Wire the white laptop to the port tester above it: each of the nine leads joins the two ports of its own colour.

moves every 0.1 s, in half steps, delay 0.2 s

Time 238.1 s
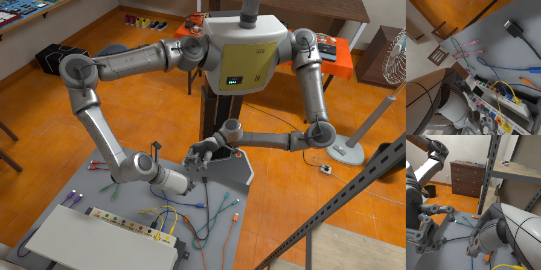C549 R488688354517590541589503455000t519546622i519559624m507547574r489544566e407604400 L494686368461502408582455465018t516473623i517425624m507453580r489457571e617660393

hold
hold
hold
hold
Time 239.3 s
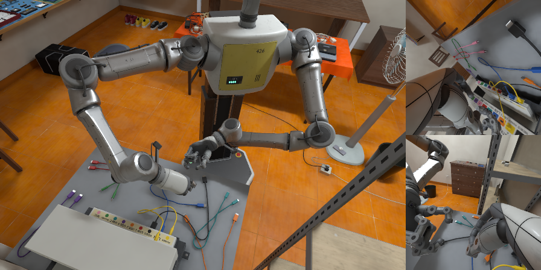C549 R488688354517590541589503455000t519546622i520559624m507547574r489545565e407604400 L494686369460500408582455464018t516473623i517425624m507453580r489457571e617659393

L524498557
L529496557
L531496523503496499500
L531494477508490497500
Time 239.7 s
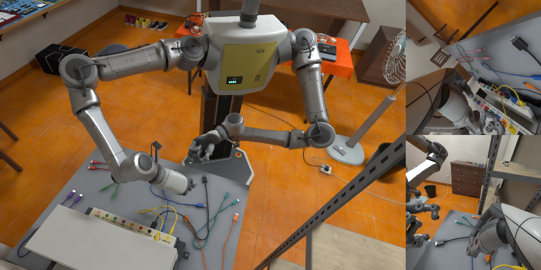C549 R488688354517590541589503455000t519546622i520559624m507547574r489545565e407604400 L498686378460501408582455464017t516473623i517426624m507453580r489457571e619662395

Rt500501499 L540488437515484496500e524460480
L552482420520478496500e531444475
Ri500498499 L551470431522474495500e522444475
L546460448524472496500e511446476
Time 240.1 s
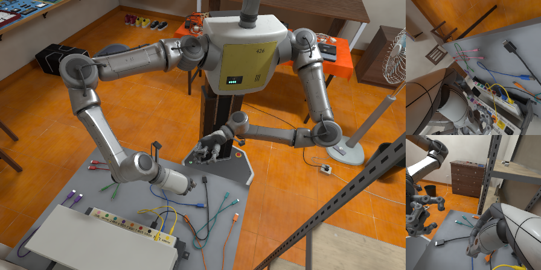C549 R488688354517590541589503455000t519546622i520559624m507547574r489545565e407604400 L505685372468508406583455467017t516473623i517426624m507453580r489457571e624659394

L543448465526470496500
Rt500502499 L545438474527468499500
L547426484528468502500
L550416488527468504500
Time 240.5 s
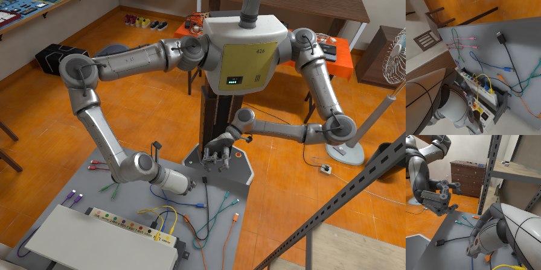C549 R488688354517590541589503455000t519546622i520559624m507547574r489545565e407604400 L516677361487526404588458477017t516473623i517426624m507453580r489457571e627647389

L560404484528468506500
L573392476529468509500e542410491
L576380482528472511500
L573372494527474512500
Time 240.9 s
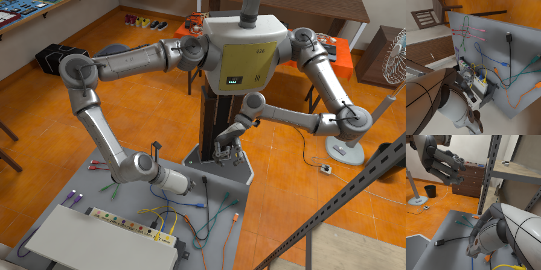C549 R488688354517590541589503455000t519546622i520559624m507547574r489545565e407604400 L528661357506545411593464489017t516473623i517426624m507453580r489457571e631635385

L567370513525476513500
L559368529525478513500
L545368556525480513500
L533370577524484515500
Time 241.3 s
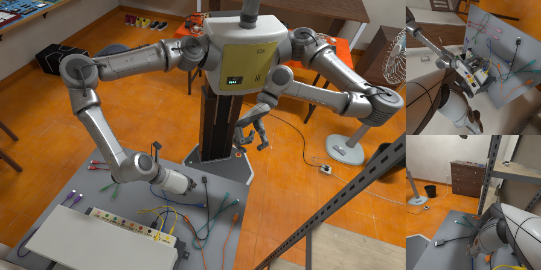C549 R488688354517590541589503455000t519546622i520559624m507547574r489545565e407604400 L543636357516562423597474499017t516473623i517426624m507453580r489457571e642614386

L525376590522488514500
L528382592522490514500
L538392579521492512500
Rt500502499 L550400563521494512500
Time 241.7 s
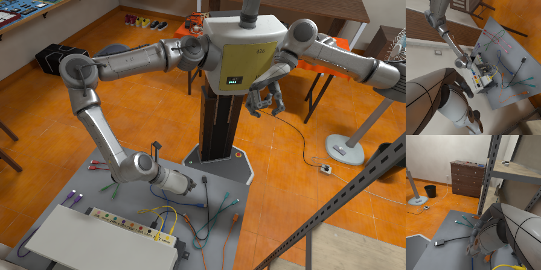C549 R488688354517590541589503455000t519546622i520559624m507547574r489545565e407604400 L549611373516575436598483505017t516473623i517426624m507453580r489457571e648593390

L559414540517496510500
L563430520516498509500
Ri500498499 L570452482513500506500
L573468452509500504500
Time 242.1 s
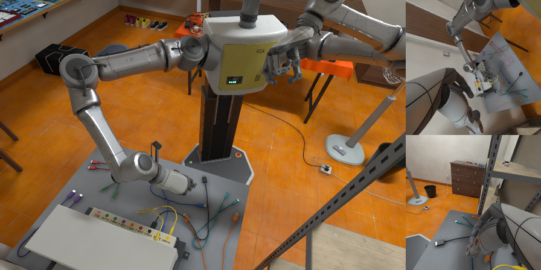C549 R488688354517590541589503455000t519546622i520559624m507547574r489545565e407604400 L559593385512583446599490507017t516473623i517426624m507453580r489457571e657579400

L552484458
hold
L502496501
hold
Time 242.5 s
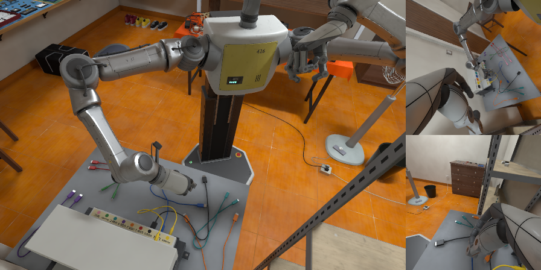C549 R489688354517590541589503455000t519546622i519559624m507547574r489545565e407604400 L571587378510587451600493506017t516473623i517426624m507453580r489457571e667582407

hold
Rt500497500i500502499m500500501r500500501
Rt498489501i499510500m500500502r500499504
Rt497484500i498514500m500500502r500499505
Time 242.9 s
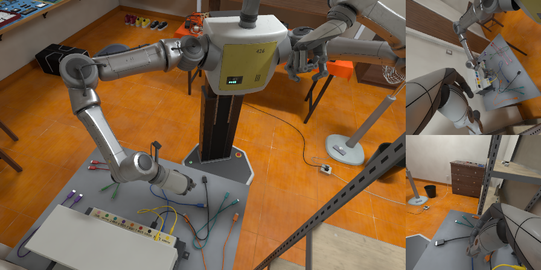C549 R488688354517590540589503455000t519546622i519559624m507547574r489545565e407604400 L570587378510586451599492507017t516473623i517426624m507453580r489457571e667582407

Rt498486500i498512500m500500502r500499505
Ri499506500m500500505
Rr500500501
hold
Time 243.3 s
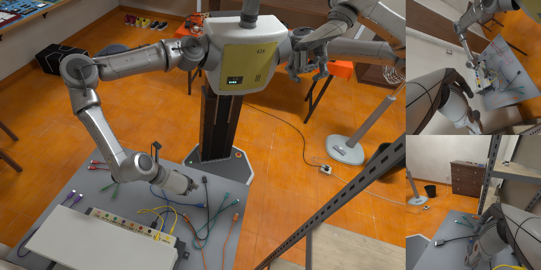C549 R488688354517590541589503455014t516530622i518573623m507547576r489543571e407604400 L571587378510586451599492507017t516473623i517426624m507453580r489457571e667582407

R501494503t500501500i500499500
R505482504500498500500t500501500
R510476507500494500500
R530512516498482499500
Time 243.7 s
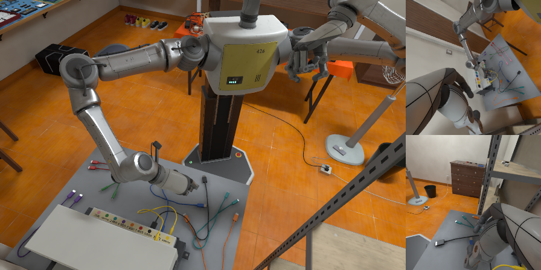C549 R488688354517590541589503456015t516528622i518574624m507547580r489543571e407604400 L571587378510586451599492507017t516473623i517426624m507453580r489457571e667582407

R552558526500468500500
R566590533500458500500
R570596534500454500500e565574420
R569596536500454500500e572574425
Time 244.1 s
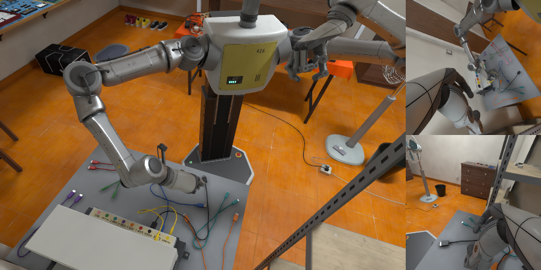C549 R495693358510590543596503471015t516529622i518573624m507547580r489543571e410607395 L571587378510586451599492507017t516473623i517426624m507453580r489457571e667582407

R564586534498458499500e571568436
R550566530498468499500
R533540519497480501500
R515518511
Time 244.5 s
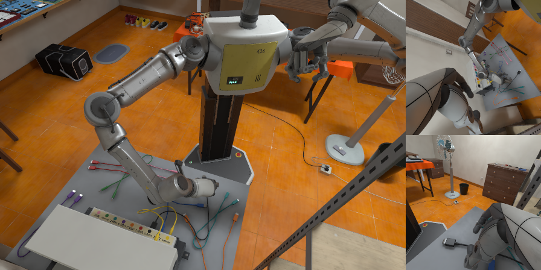C549 R508713364497590544600502502015t516529622i518573624m507547580r489543571e423622381 L571587378510586451599492507017t516473623i517426624m507453580r489457571e667582407

R505504504500498500500
hold
hold
hold
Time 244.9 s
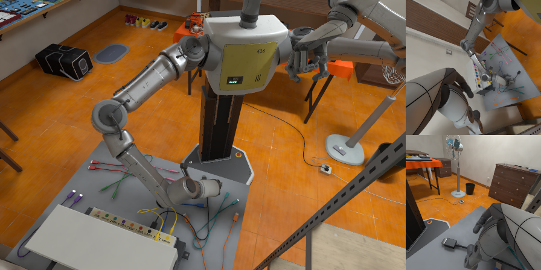C549 R511717366494590544600503508015t516529622i518573624m507547580r489543571e428626377 L571587378510586451599492507017t516473623i517426624m507453580r489457571e667582407

hold
hold
R499498502
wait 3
R498512523500498500500
R493526543500496500500
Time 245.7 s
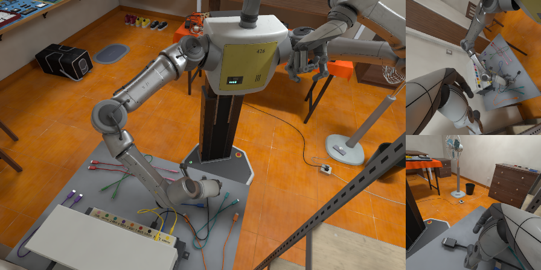C549 R511717366494590544600503507015t516529622i518573624m507547580r489543571e428626377 L571587378510586451599492507017t516473623i517426624m507453580r489457571e667582407

R492538556497494501500
R491544553497494501500
R494544537
R499534517
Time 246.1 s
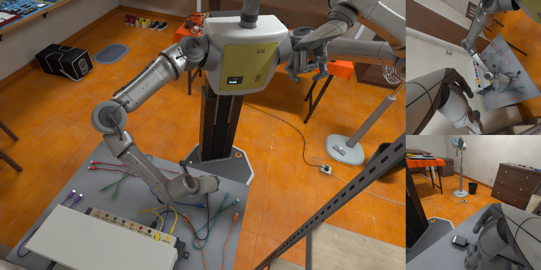C549 R509723374493590543599503511015t516529622i518573624m507547580r489543571e427629379 L571587378510586451599492507017t516473623i517426624m507453580r489457571e667582407

R503518503
hold
R499504502500500500500
hold
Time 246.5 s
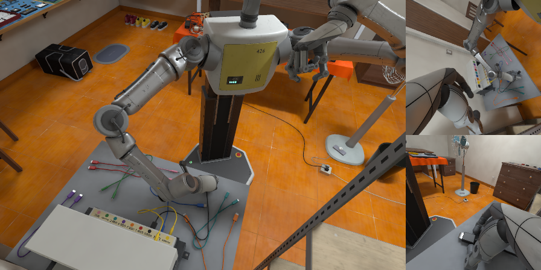C549 R509728377492590543599503512014t516529622i518572622m507547580r489543571e427633380 L571587378510586451599492507017t516473623i517426624m507453580r489457571e667582407

Rt500500501i499502502
Rt500501501i499500502
Rt501504500i500497501
Rt501505500i500496501
R497504501t501505500
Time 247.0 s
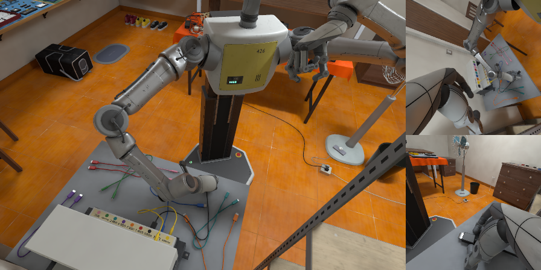C549 R509728377493590543599502512014t516529622i518571623m507547580r489543571e427633380 L571587378510586451599492507017t516473623i517426624m507453580r489457571e667582407

Rt500504501i500496501
Rt500504501i500496501
Rt500503499i500497499m500500499
Rt501511496i502489495m500500497r500500497
Rt502518492i504482491m500500496
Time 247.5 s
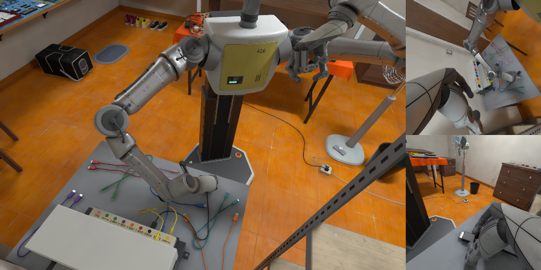C549 R509728377493590543599502512007t517534623i518568624m507547580r489543571e427633380 L571587378510586451599492507017t516473623i517426624m507453580r489457571e667582407

Rt502519492i504482491r500500497
Rt501520493i502482491m500500497r500500497
Rt502519494m500500497r500500497
Rt502519493m500500497r500500497
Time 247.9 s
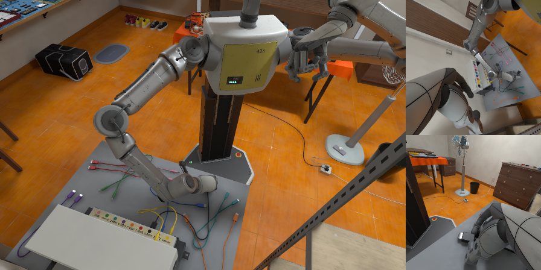C549 R509729377493590543599503512004t517536621i522566623m507547576r489544568e427633380 L571587378510586451599492507017t516473623i517426624m507453580r489457571e667582407

Rt502520492m500500497r500501497
Rt502520492m500500497r500501497
R499496502t502520492m500500497r500501497
R499488502t502520492m500500497
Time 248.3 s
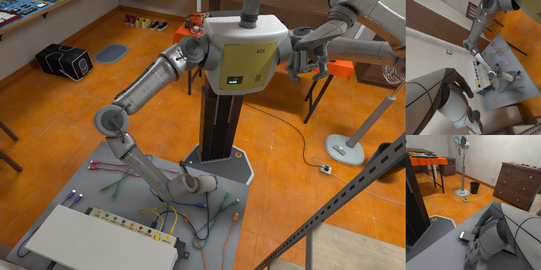C549 R509729377492590543599503512005t517535621i518566622m507547573r489544564e427633380 L571587378510586451599492507017t516473623i517426624m507453580r489457571e667582407

R501476503t502518494i503484493m500501497r500501498
R502466501500498500500t501512497i502489496
R499454493500490500500t501509497i501493497r500501499
R495446482500478500500t501508497r500501499
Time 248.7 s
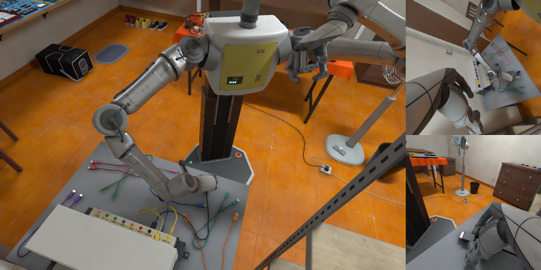C549 R509727377492590543599503511005t517535622i518566623m507548569r489545561e426631380 L571587378510586451599492507017t516473623i517426624m507453580r489457571e667582407

R489446466500458500500t501510497i502491496
R484450453500440500500t501512496i502489495
R484450444501430503500t501514496i502487494
R483450442501428503500t502516494i503485492
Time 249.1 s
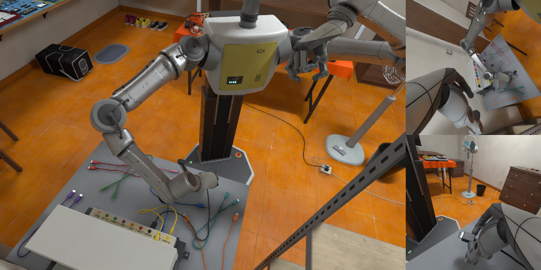C549 R507717373486590541596503527005t517536622i518567623m507548568r489546560e428626377 L571587378510586451599492507017t516473623i517426624m507453580r489457571e667582407

R482450443501426503500t501518493i503483491
R481450445499426502500t502519492i504481490
R479450444499426502500t502520492
R479450444499428502500t502519492
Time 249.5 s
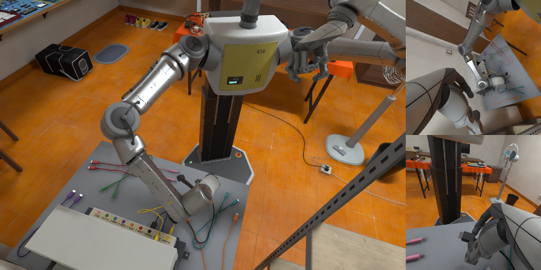C549 R502707361468590529572503570005t517536622i518566623m507548568r489546560e442621367 L571587378510586451599492507017t516473623i517426624m507453580r489457571e667582407

R478450446501428503500t502519492
R478450446501426503500t503520492
R477450445499426502500
R477448445499426502500e544450485
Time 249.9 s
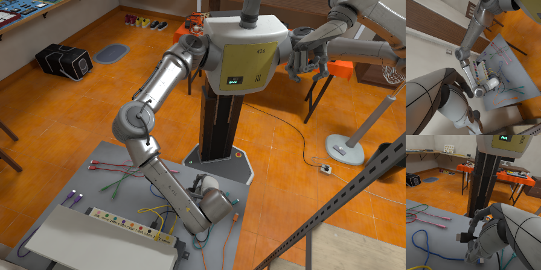C549 R497697348458590510528503596004t517536622i529564623m507548568r489546560e453614361 L571587378510586451599492507017t516473623i517426624m507453580r489457571e667582407

R474448446499426502500e538446489
R474450446499426502500e526440496
R474452446499426502500t505520492i493482490e522434501
R473448444499426502500t506520491i494481489e513428506
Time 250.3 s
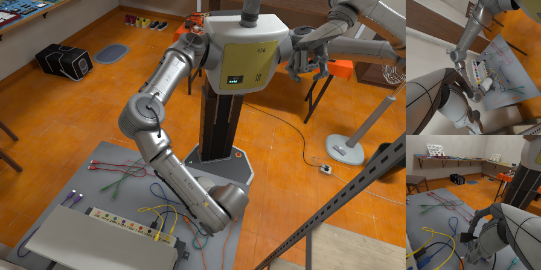C549 R492687336459590488477503597004t517536622i529564623m507548568r489546560e461604358 L571587378510586451599492507017t516473623i517426624m507453580r489457571e667581407

R473448444499426502500t506520491e499436511
R470454445499428502500t507520491e484450515
R470476445499430502500t507520492i503483492e477464516
R471502447500434500500t507520492e477484512
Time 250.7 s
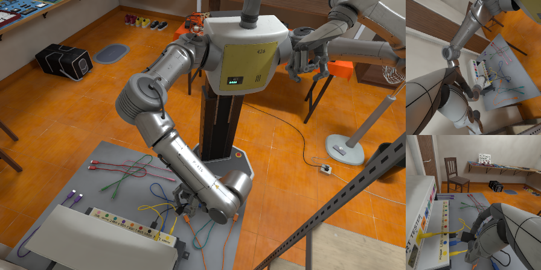C549 R487678323471590469432503573005t517536622i519566623m507548568r489546560e461590360 L571587378510586451599492507017t516473623i517426624m507453580r489457571e667582407

R481542456500456500500t507520492e492518498
R487570466t507520492i501482490e504552486
R490562469t507519492i501481490
R489534471t507520492i502482491
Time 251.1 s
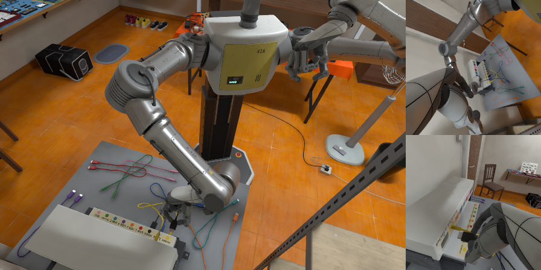C549 R482678312486590460408503538004t517537621i522566623m507548568r489546560e457586362 L571587378510586451599492507017t516473623i517426624m507453580r489457571e667582407

R494510484498498499500t507519492i501481490
R497502497t508519492i498480489
Rt507514495i499486493
R501498503t505509497i501492497m500501499
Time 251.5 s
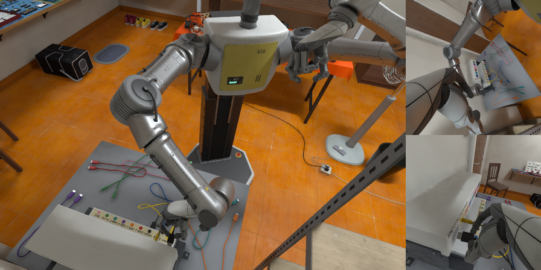C549 R480687306487590459407503537004t517537622i521566623m507548568r489546560e458593360 L571587378510587451599492507017t516473623i517426624m507453580r489457571e667582407

Rt505508497i501493497
Rt505508497
Rt505508497m500500501
Rt505508498
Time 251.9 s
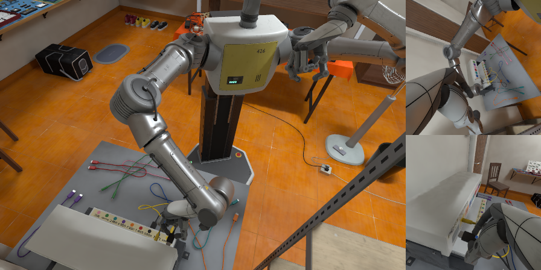C549 R480687306487590459407503536006t517536622i518567623m507549567r489546560e458593360 L571587378510586451599492507017t516473623i517426624m507453580r489457571e667582407

Rt505508498
Rt505508498
Rt505508498
Rt505508498
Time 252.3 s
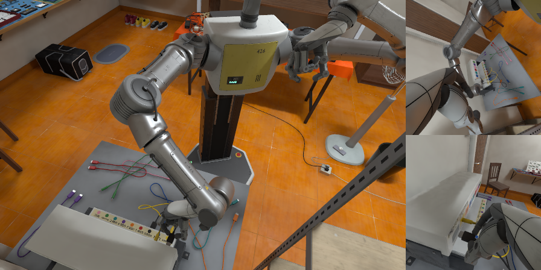C549 R480687306487590459407503536006t517536622i518567623m507549568r489546560e458593360 L571587378510586451599492507017t516473623i517426624m507453580r489457571e667582407

Rt505508498
Rt505508497
R498498499502496501500t505509497
R495498496504492502500t505509497i501491496
R494496493504492502500t505509497
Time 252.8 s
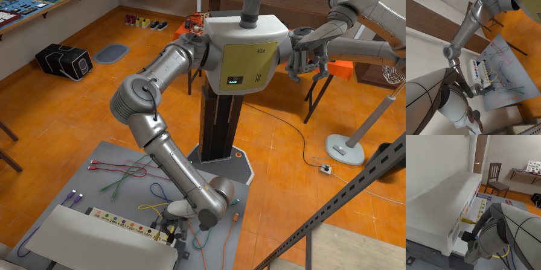C549 R480687306487590459407503536006t517536622i518567623m507549568r489546560e458593360 L571587378510586451599492507017t516473623i517426624m507453580r489457571e667582407

R494496493t505509497
R498498495t505509497
R499500497t505509498
R499498497t504508498
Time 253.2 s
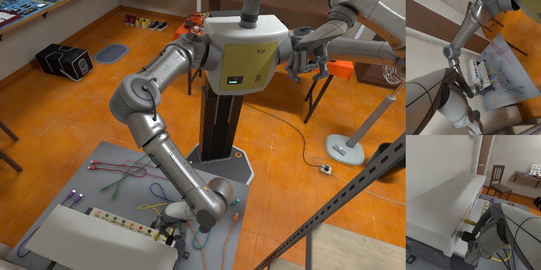C549 R479687304488591460405501532006t517536622i518567623m507549568r489546560e458593361 L571587378510586451599492507017t516473623i517426624m507453580r489457571e667582407

R497498497t504509497
Rt505509497
Rt505511496i502489495
Rt505514495i502487494
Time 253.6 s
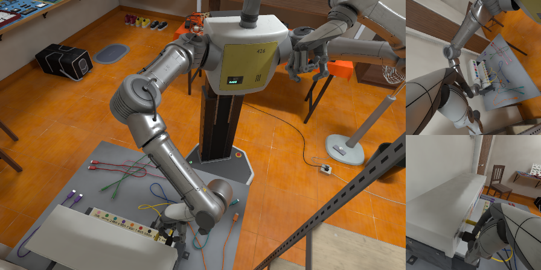C549 R479687303488591460405502532006t517536622i518567623m507549568r489546560e458593360 L571587378510586451599492507017t516473623i517426624m507453580r489457571e667582407

Rt505516494i503485493
Rt505519493i503482491
R501498498t506528487i506474484r500500501
Ri506473484
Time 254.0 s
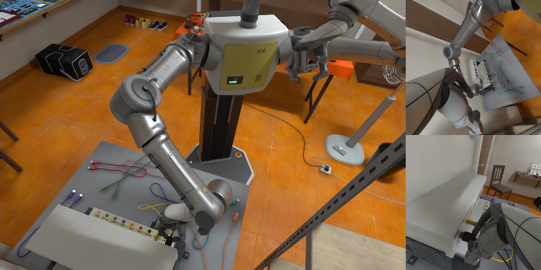C549 R479687303488591460405502532005t517536622i518567623m507549568r489546560e458593360 L571587378510586451599492507017t516473623i517426624m507453580r489457571e667582407

Rt506529486i506472483
hold
R501500498497500501500
R500500496493500501500
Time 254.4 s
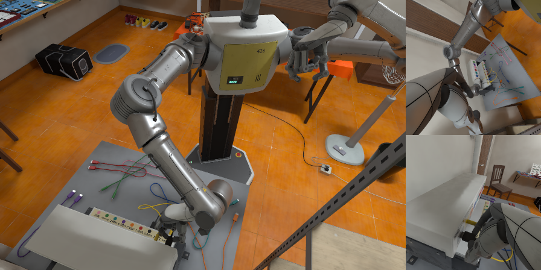C549 R479687303488591460405502532005t517537622i518567623m507549568r489547561e458593360 L571587378510586451599492507017t516473623i517426624m507453580r489457571e667582407

R499500493492498503500
R499500493492498503500
R500500491492500503500
R498500490490500502500
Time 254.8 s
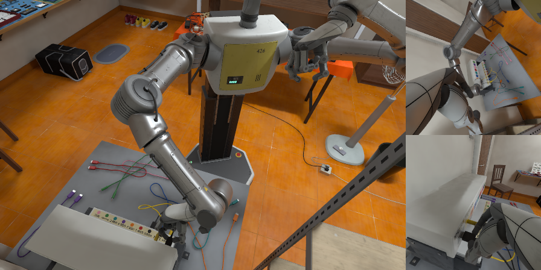C549 R479687303487589457405501532005t517537622i518567623m507549568r489547561e458593360 L571587378510586451599492507017t516473623i517426624m507453580r489457571e667582407

R496498485492500503500
R495498482493500501500
R496500485
Rt503529486r500500499
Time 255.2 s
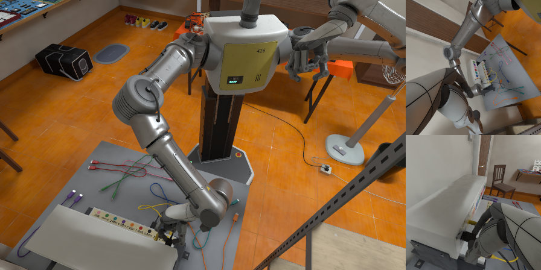C549 R479687301485587452405501532005t518537622i518567623m507549568r489547561e459594360 L571587378510586451599492507017t516473623i517426624m507453580r489457571e667582407

R498498490502498501500t503529486
R500498496505498498500t503529486
R501498498506500496500t503529486
Rt503529486
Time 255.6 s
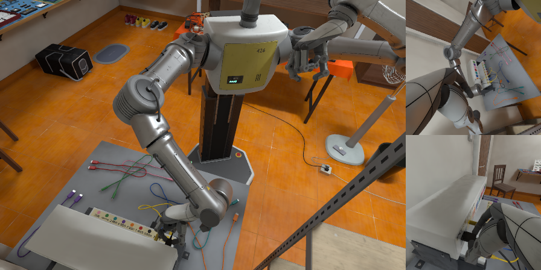C549 R479687301485587452405501532005t518537621i518567623m507549568r489547560e460594360 L571587378510586451599492507017t516473623i517426624m507453580r489457571e667582407

Rt503529486
Rt503529486
Rt503526488i506474485
Rt501512496i502487495
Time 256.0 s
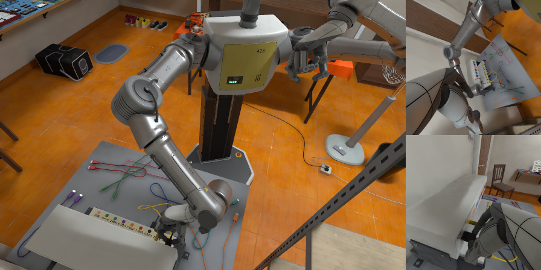C549 R479687301486588454405502533005t518537622i518567623m507549568r489546560e459593360 L571587378510586451599492507017t516473623i517426624m507453580r489457571e667582407

Rt500499500i500499500
Ri500501500
Rt500499500
Rt500499500i500500499
Rt500498500i500501500
Rt500496500i500503500
